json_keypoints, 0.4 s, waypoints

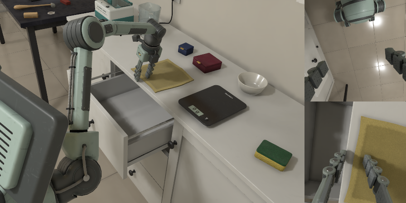R 453 -662 823, 28 -3 -96, -5 -100 1, 40. L 327 -62 1042, 0 0 -100, 0 100 0, 116. Camera -381 -66 1490, 62 -49 -62, -58 -81 6
{"right": {"points": [419.7, -658.5, 938.5, 454.9, -631.9, 823.0, 451.8, -691.6, 823.8]}, "left": {"points": [327.0, -61.5, 1161.6, 327.0, 6.2, 1041.4, 327.1, -129.8, 1041.7]}}

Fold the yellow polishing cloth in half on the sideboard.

{"right": {"points": [417.9, -641.6, 936.2, 445.4, -613.4, 819.0, 445.4, -673.2, 819.9]}, "left": {"points": [327.8, -62.4, 1161.5, 327.7, 5.5, 1041.4, 327.8, -130.5, 1041.6]}}
